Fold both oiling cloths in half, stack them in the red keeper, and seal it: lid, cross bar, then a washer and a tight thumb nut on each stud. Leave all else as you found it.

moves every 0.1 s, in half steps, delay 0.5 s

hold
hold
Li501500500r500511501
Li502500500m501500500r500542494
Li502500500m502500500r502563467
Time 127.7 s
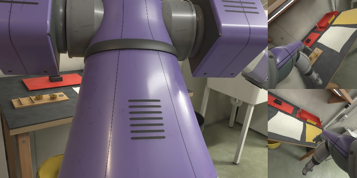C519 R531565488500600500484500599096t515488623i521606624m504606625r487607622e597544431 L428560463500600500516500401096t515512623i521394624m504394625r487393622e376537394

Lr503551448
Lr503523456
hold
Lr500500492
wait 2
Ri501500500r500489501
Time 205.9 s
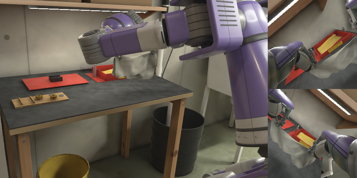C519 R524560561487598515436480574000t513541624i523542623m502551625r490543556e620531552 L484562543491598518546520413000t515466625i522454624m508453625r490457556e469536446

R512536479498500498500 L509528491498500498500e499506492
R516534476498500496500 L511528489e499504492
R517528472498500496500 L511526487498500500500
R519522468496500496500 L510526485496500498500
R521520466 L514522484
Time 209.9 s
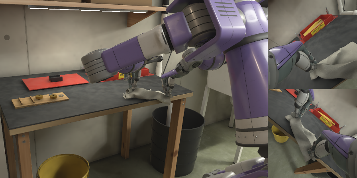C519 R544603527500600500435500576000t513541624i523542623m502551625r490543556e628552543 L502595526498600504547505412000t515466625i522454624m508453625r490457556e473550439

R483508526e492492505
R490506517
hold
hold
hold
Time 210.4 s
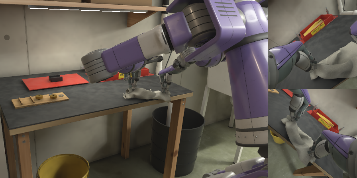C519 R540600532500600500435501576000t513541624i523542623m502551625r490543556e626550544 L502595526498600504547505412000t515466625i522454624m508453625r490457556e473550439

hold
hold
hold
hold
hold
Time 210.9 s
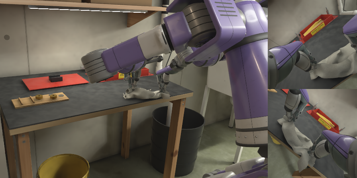C519 R538601535500600500435500576000t513541624i523542623m502551625r490543556e625549545 L502595526498600504547505412000t515466625i522454624m508453625r490457556e473550439

Rt503514494i499501500m503494496r500500502
Rt502497499i502513503m503505499r500499505
Rt502483500i501525503m502518500r500498508
Rt501480501i501524503m502520500r500499505
Rt501483501i500518500m501516500r500499505
Rt500492500i500510499m501506500r500499503
Rt500498500
Rr500500501
hold
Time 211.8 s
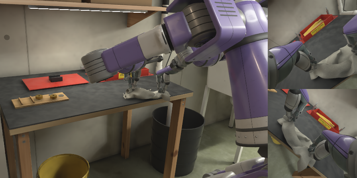C519 R539601535500600500435500576012t515533624i524558627m505562625r490541562e625549545 L502595526498600504547505412000t515466625i522454624m508453625r490457556e473550439

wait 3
R500490500
R500480502502500502500
R502474504
R502474504502500502500
R499474510504500504500
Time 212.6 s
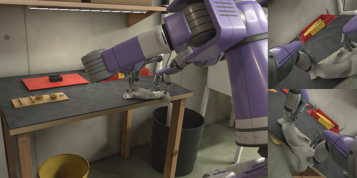C519 R539601535500600500435500576036t515522625i524572626m507572625r490540566e625549545 L502595526498600504547505412000t515466625i522454624m507453625r490457556e473550439

R498476516504500504500
R497480524504500504500
R495486531507500505500
R494490535507500505500e511486505
R494490535505500506500e511486505
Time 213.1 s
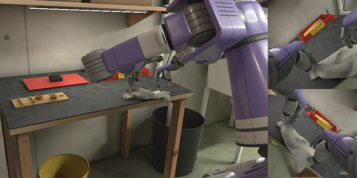C519 R539596536499600501435499576036t515522625i524572626m507572625r490540566e626548546 L502595526498600504547505412000t515466625i522454624m507453625r490457556e473550439

R494490537505500506500e511490505
R496492535507500505500e510492503
R497494524
hold
hold
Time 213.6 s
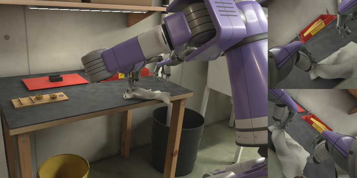C519 R537591543495600506435492576036t515522625i524572626m507572625r490540566e628545547 L502595526498600504547505412000t515466625i522454624m507453625r490457556e473549438

hold
hold
hold
hold
hold
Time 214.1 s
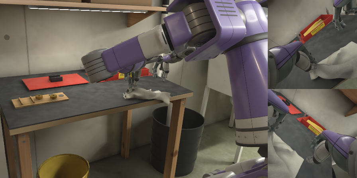C519 R536589550492599510435487575036t515522625i524572626m507572625r490540566e630543548 L502595526498600504547505412000t515466625i522454624m507454625r490457556e473550438

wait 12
R494520497502500504500 L500506500
R485540495507500505500 L500510500498498498500
R483550494507498505500 L500514502496498496500
R485546493507500505500 L500512502496498496500
R489536495 L500508500
R496528498502500502500
R500524500
R500520500
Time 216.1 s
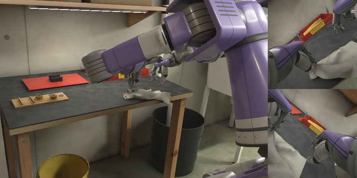C519 R534595550489599513436483575036t515522625i524572626m507572625r490540566e629546546 L502597526499600503547503412000t515466625i522454624m507454625r490457556e473550439

hold
R500510502
R495508515e496494504
R493508527e495492507
R490510535e496494504
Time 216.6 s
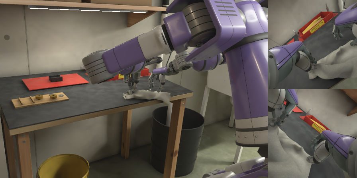C519 R532604549487598515436480574036t515522625i524572626m507572625r490540566e627552543 L502598527500600502548501412000t515466625i522454624m507454625r490457556e474551439

R490512539t499508499
R490514541t498514499
R490514541t497518499
R490514541t496521498
R490512541t496519498
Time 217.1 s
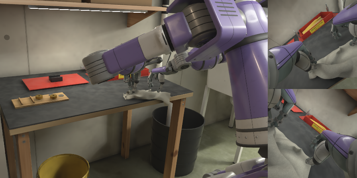C519 R531603551487598514436481574045t516513625i524572626m507572625r490540566e627551544 L502598526500600502548502412000t515466625i522454624m507454625r490457556e474551439

R488512537t497517497
R485508534t498511498
R483506532e486494503
R481504532t500503500
R481504530t500501500
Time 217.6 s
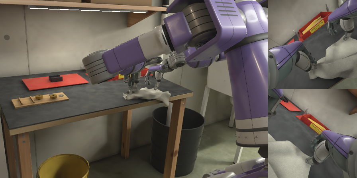C519 R528604560487598514436481574037t516520625i524572626m507572625r490540566e624549545 L502598526500600502548502412000t515466625i522454624m507454625r490457556e474551439

R481504530t500499500
R481506532t501499500
R481506530t501499500
R481508532
R483510530
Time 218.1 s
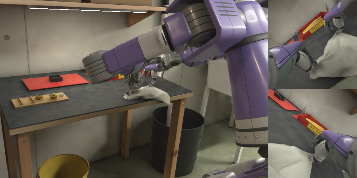C519 R524604568487598515436480574028t513529623i524572626m507572625r490540566e621548546 L502598526500600502548502412000t515466625i522454624m507454625r490457556e473551439

R490510519t501508500
R495508513t501511500
R499496508t501512499
R498482504t501513499e505488506
R500466498t500504499e507480509
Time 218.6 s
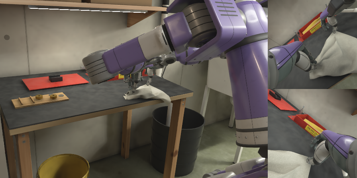C519 R519603575487598514436481574040t514517624i524572626m507572625r490540566e615547546 L502598526500600502548502412000t515466625i522454624m507454625r490457556e473551439

R507464491500500500500t500497500
R522470478494502497500t499495501
R534478462489502491500t500495501
R540480456487502489500t500497500
R541482453487504489500
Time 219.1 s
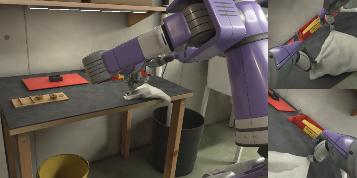C519 R518601577487598515436480574030t516527624i524572626m507572625r490540566e614545547 L502598527500600502548501412000t515466625i522454624m507454625r490457556e473551439

R541484453487504487500e521482506
R541484453487502487500e521480506
R541484451485502490500e521486504
R540486456487504489500e519488504
R525490471491502491500
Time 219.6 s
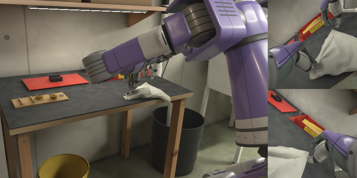C519 R526594569493599508437490577035t515522624i524572626m507572625r490540566e620541549 L502598526500600502548502412000t515466625i522454624m507454625r490457556e473551439

hold
hold
R500502500500500500500
hold
hold
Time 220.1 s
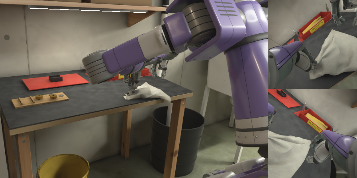C519 R537590556502600497439504579036t515522624i524572626m507572625r490540566e626537550 L502598526500600502548501412000t515466625i522454624m507454625r490457556e474551439

R491510491498500498500t500497500i500503500m500503500 L494500499498504500500
R484520480496500496500t500493500i500507500m500507500 L489500495498506500500
R481522476493500495500m500507500 L487500495498508500500
R484520480 L487500495498508498500
R491512487498500498500
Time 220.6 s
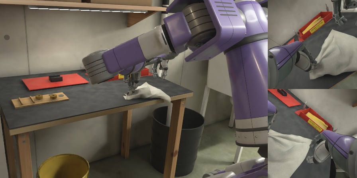C519 R537590556503600496439505579036t515522624i524572626m507572625r490540566e626537550 L502598526500600502548502412000t515466625i522454624m507454625r490457556e473551439

R498504496 L498500498500502500500
hold
hold
R500530500
R500556500
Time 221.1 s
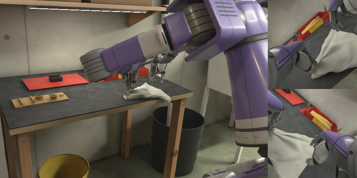C519 R533594550506599492439510578049t515515624i524579626m507579625r490540566e621540549 L499598525500600500543500410000t515466625i522454624m507454625r490457556e472549437

R500552498
R500534498
R500516498
R504508498
R507508493i500501500
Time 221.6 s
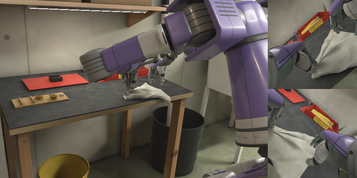C519 R533599550507599491439511578050t515515624i524579626m507579625r490540566e620541549 L499598525500600500542500409000t515466625i522454624m507454625r490457556e472549436

R511508487e504498502
R512508483
R512508483i499498500
R511504487498500498500m500496500
R507502491502500502500i499498500m500494500
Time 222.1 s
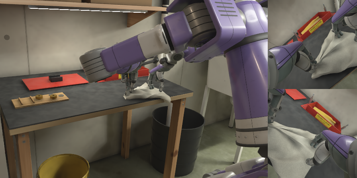C519 R533604550506600492439510579050t515515624i524579625m506579625r490540566e620545547 L499598525500600500542500409000t515466625i522454624m507454625r490457556e472549436

R496500502511500509500i500499500m499494500
R485498512520500514500m499495500
R487500511518500514500m500499500
R493504507511500509500m500501500
R496506504
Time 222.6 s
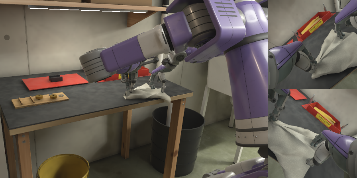C519 R535604547505600493439508579052t515514624i523580625m507582625r490540566e622545547 L499598525500600500542500409000t515466625i522454624m507454625r490457556e472549437

R498508502502500502500m500502500
hold
R500508504
R497508508t501503501
R493508513t501504501
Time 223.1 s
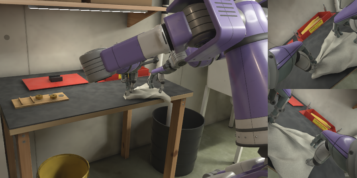C519 R533604550495600506439492579051t515513624i523579625m506578625r490540566e623548546 L499598525500600500542500409000t515466625i522454624m507454625r490457556e472549436

R491510515t501507500
R492510517t501506500i500499500
Rt502515499i500496499m500496499r500500498
R497508508t502524498i500492499m500492498r500500497
R499508506t502528498i499491499m500491498r500500497
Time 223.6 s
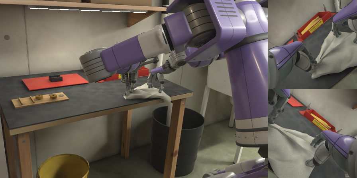C519 R532604551495600506439492579056t514509624i523579625m506579625r490540566e623548546 L499598525500600500542500409000t515466625i522454624m507454625r490457556e472549436

Rt502526497i499492499m500493499r500500497
Rt500498501i501507501m500507502r500500503
Rt499490501i501510501
Rt499486501
Rt499486501
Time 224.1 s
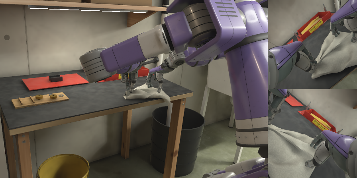C519 R530604553496600506439493579047t515512624i523573625m506574624r490540564e622547546 L499598525500600500542500409000t515466625i522454624m507454625r490457556e472549437

Rt499486501
Rt499486501
Rt499486501
Rt498485500
R504508496498500496500t499498501i500497500m500496500e498494502
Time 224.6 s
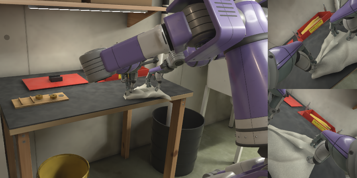C519 R530605554495600507439491579043t516521624i524579625m506579625r490540566e622548546 L499598525500600500542500409000t515466625i522454624m507454625r490457556e472549437

R506506495487500489500t499503500i500495500m500495500e493484507
R508502495480500486500m500495500
R508498495487500489500t500503500i500495500m500495500
R507498493t500504500i500495500m500495500
R505500491i500495500m500495500
R505500491t500504500i500495500m500495500
R505500493t500504500i500495500m500495500
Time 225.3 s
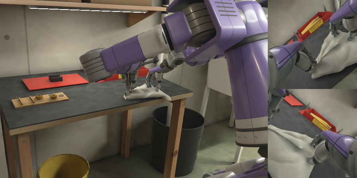C519 R530605553498600503439497579042t515520624i524576625m506576625r490540566e621546547 L499598525500600500542500409000t515466625i522454624m507454625r490457556e472549436

R505500493t500504500i500495500m500494500
Rt500504500i500495500m500494500
Rt500505500i500495500m500494500
Rt500505500i500495500m500494500
Rt500505500i500495500m500494500
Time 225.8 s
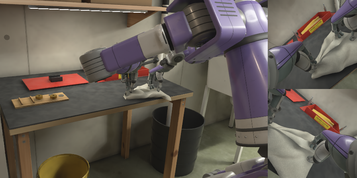C519 R532604551503600497439504579030t515524624i524569625m506569626r490540566e621545547 L499598525500600500542500409000t515466625i522454624m507454625r490457556e472549436

Rt500505500i500495500m500494500
Rt500505500i500495500m500494500
Rt500505500i500495500m500494500
Rt500505500i500494500m500494499
Rt500506500i500494500m500493499
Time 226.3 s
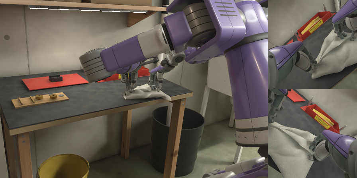C519 R533604550503600497439504579015t515531625i524561625m506560626r490540566e621545547 L499598525500600500542500409000t515466625i522454624m507454625r490457556e472549436

Rt500506500i500494499
Rt500507500m500496499
Rt500513496i498494498m499493496r500500499
R500502498t501521492i497490496m499489494r500500497
R500500498t502526489i496488495m498486492
